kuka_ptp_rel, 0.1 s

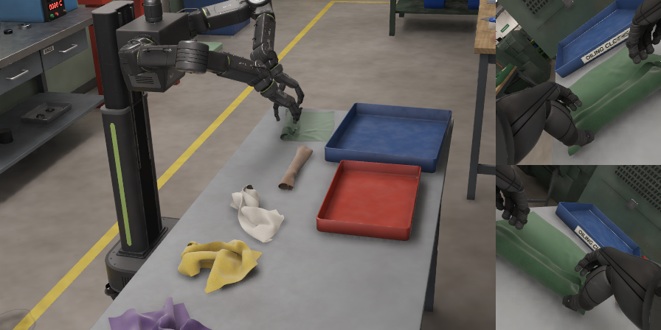R joints 105 33 -121 107 56 -47 86, 548 -68 879, -2 12 -99, 99 17 0, 45, tips 12 11 105, 18 68 105, 3 68 106, -11 69 102, -23 71 92. L joints 106 31 -121 114 52 -64 110, 523 76 878, 2 -12 -99, -99 -16 0, 46, tips 13 -10 104, 18 -69 105, 3 -69 105, -11 -69 102, -24 -71 92. Torso joints 657. Base. Camera 1132 -2222 1757, -29 86 -43, 95 30 -5

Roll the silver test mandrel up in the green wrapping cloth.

R: PTP_REL {A1 -0.60, A2 -0.15, A3 -0.13, A4 -0.15, A5 -0.85, A6 0.12, A7 0.54}
L: PTP_REL {A1 -0.67, A2 -0.04, A3 -0.09, A4 -0.21, A5 -0.73, A6 0.08, A7 0.26}
L: GRIP(45.8)
